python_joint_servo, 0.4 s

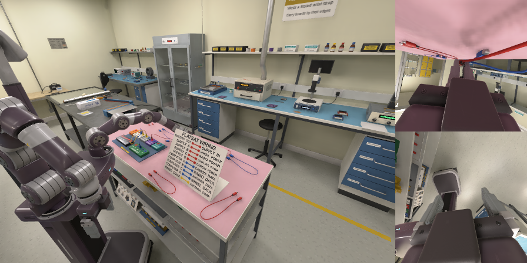R joints 19 -7 20 123 0 45 -19, 310 -273 217, 0 0 -100, 0 -100 0, 94. L joints 40 68 15 51 -94 -38 -118, 646 501 53, 81 -12 -58, 14 99 -1, 12. Torso joints 740. Base. Camera 676 -645 773, -2 88 -47, 100 1 -3
right.servo_j([0.329, -0.130, 0.345, 2.145, 0.000, 0.781, -0.330])
right.gripper.move(0.094)
left.servo_j([0.697, 1.191, 0.256, 0.893, -1.638, -0.660, -2.051])
left.gripper.move(0.012)
torso.move(0.740)
base.move(0.000, 0.000, 0.000)

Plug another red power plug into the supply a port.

right.servo_j([0.329, -0.130, 0.345, 2.145, 0.000, 0.782, -0.329])
left.servo_j([0.696, 1.265, 0.261, 0.835, -1.607, -0.655, -2.089])
left.gripper.move(0.000)
